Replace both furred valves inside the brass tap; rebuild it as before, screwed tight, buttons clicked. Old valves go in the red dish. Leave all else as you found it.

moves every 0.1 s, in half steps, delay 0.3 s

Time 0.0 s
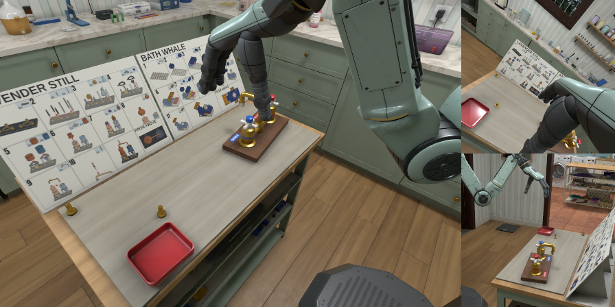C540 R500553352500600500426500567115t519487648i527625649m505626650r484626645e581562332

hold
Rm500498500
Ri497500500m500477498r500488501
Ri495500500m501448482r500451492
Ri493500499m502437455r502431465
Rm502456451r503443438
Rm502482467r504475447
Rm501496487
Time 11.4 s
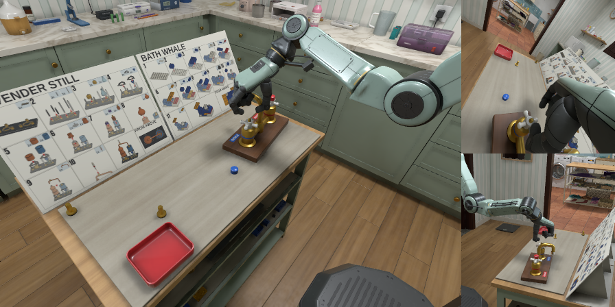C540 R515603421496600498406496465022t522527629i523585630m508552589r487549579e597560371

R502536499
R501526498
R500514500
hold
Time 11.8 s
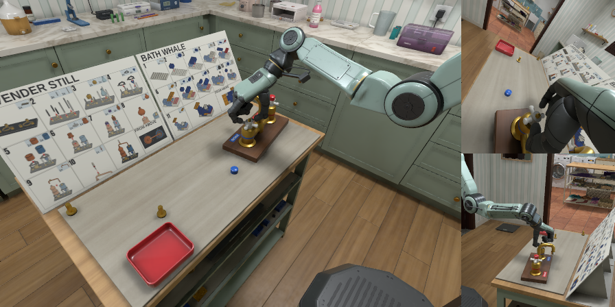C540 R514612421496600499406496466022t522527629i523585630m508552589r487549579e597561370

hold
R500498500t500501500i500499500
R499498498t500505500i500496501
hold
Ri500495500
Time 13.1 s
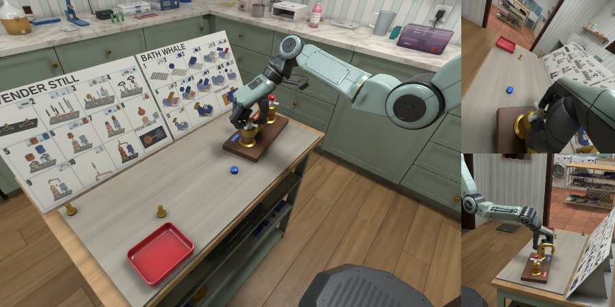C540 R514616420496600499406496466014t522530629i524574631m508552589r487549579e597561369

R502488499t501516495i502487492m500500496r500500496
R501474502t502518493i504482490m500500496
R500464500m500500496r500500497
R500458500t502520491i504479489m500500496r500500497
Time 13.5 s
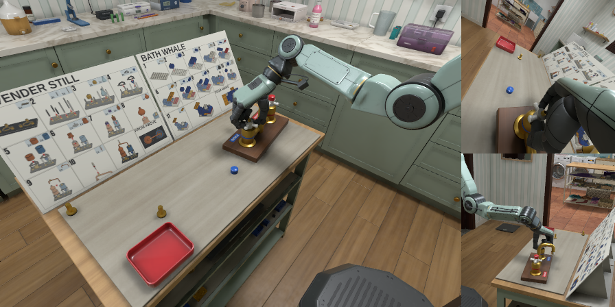C540 R514616420497600499406497466010t522534628i524572630m508552588r487549578e597561369

R500456500m500500496r500500497
R500450500i504479487m500500496r500501497
R500464500m500500496r500501497
hold
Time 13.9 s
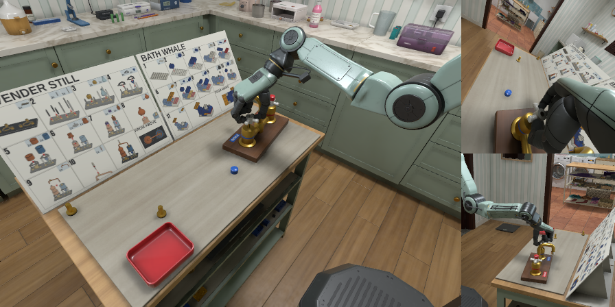C540 R514610420496600499406496466008t522535629i524572632m508552582r487549574e597561369

Rm500501497r500501497
hold
R500500500t503518491i502481488r500501498
R499486496t503515492i501483490m500501499r500501499
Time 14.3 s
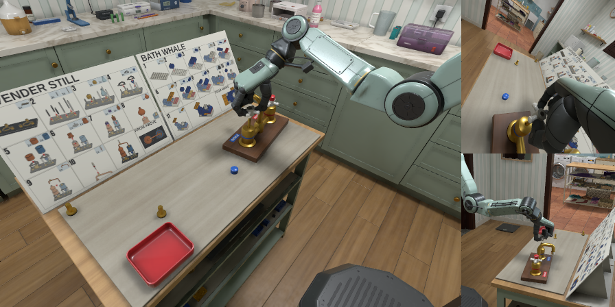C540 R514604420496600499406496466008t521535629i526571632m508553578r487550570e597560370

R492476492t503513493i502485491r500501499
R475484478t502512494i503486492
R459498464t501510495i502487493
R440526450t501508496i501489494
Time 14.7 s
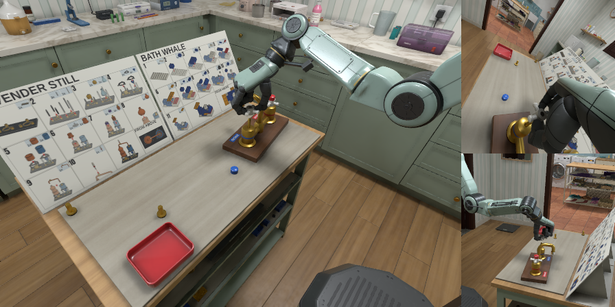C540 R514602420496600499406496466009t522535629i524572632m508554576r486551568e597560370

R429544439t500504497i501493496
R426554436t500503498i501493497
R428562437t500504497i501492496
R440580448t500505497i502490495
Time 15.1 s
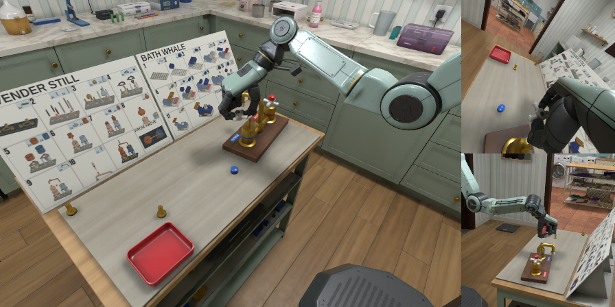C540 R503605411497600499406497466009t523535629i524572632m508554575r486552567e593560368

R454592461t500506497
R475590476t500507497i502489495
R488578489t500508496
R497558497
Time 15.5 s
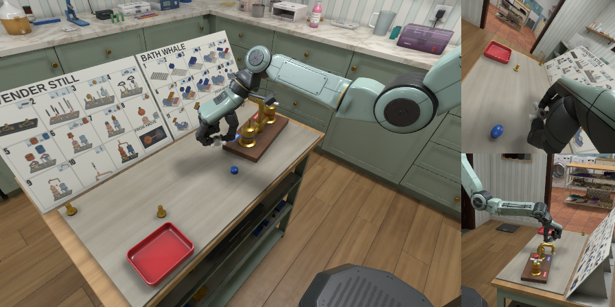C540 R489620399497600499406497466009t523535629i524573631m508554575r486552567e586559363

R500538500
R500518500
Rt501506497i502490495
Rt500503498i501492497
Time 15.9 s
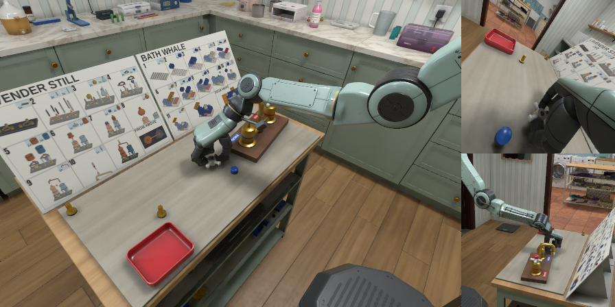C540 R486635396497600499406497466009t523535629i524572631m508554575r486552567e582556364

Rt500502498i501493497
Rt500502499i501495498m500500501
R501502502t500501500i500498499m500500501
R501506502t500500499i500500499m500500499
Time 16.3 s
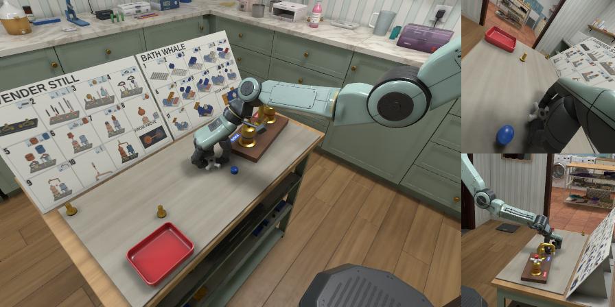C540 R486637396496600499406496466009t523535629i524573632m508554575r486552567e582556364

Rt500499500m500500499
Ri500501500
Rt500499500
Rt500496500i500503500
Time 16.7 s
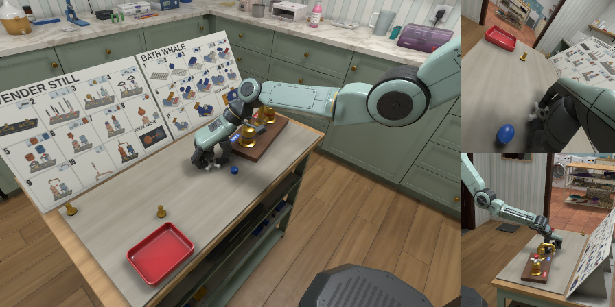C540 R486637396496600499406496466011t523534629i524574631m508554575r486552567e582556364

Rt500492501i499508499m500499504r500499503
Rt499489501i498513499m500499507r500499506
R500490500t499490501i499508499m500500507r500499506
R502476499t499493499i500503500m500500507r500499507
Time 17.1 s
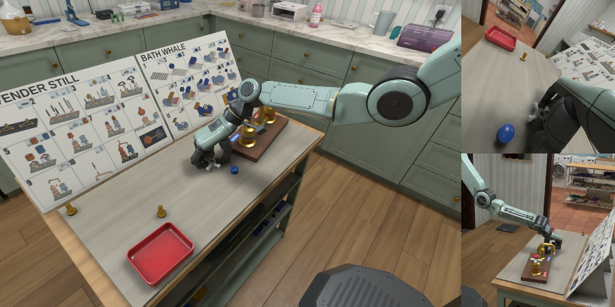C540 R486637397496600499406496466015t523531629i524576631m508554575r486551567e582556364

R500452500t500501498i500499500m500500506r500499506
R503432503t500505499m500499506r500499505
R516416518t500506500
R531408537498502501500t500504500r500499501
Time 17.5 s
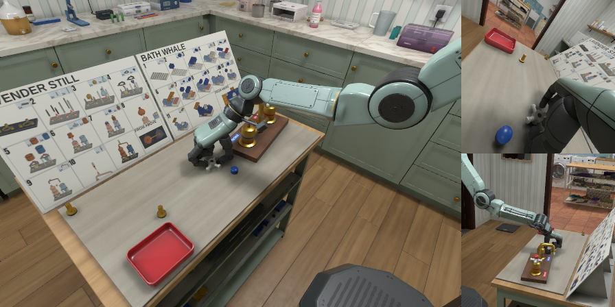C540 R486634396496600499406496466030t522521629i522586631m508553585r487550576e583557364

R545410556498504501500
R557422569499504498500
R563428578499504498500
R564432580498504499500
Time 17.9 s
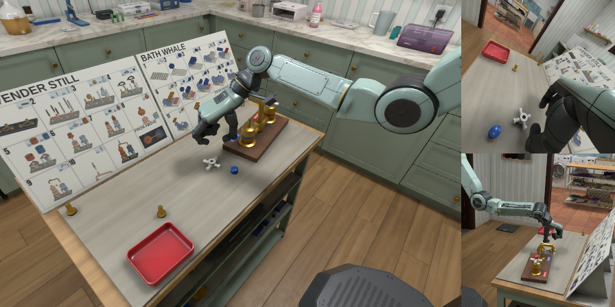C540 R491615402495600499406495467023t522527629i522585631m508552589r487549580e587559363

R567440583498504499500
R571450588499504498500
R574462591499504498500
R576472593499504498500
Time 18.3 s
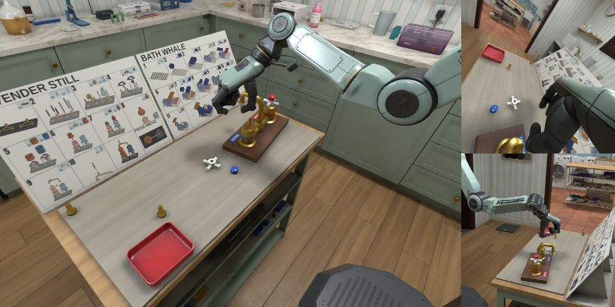C540 R505599419495600499405495470023t522527629i522585631m508552589r487548580e592558370

R577484595499504498500
R576498591499504498500
R569514582
R557528571502502499500
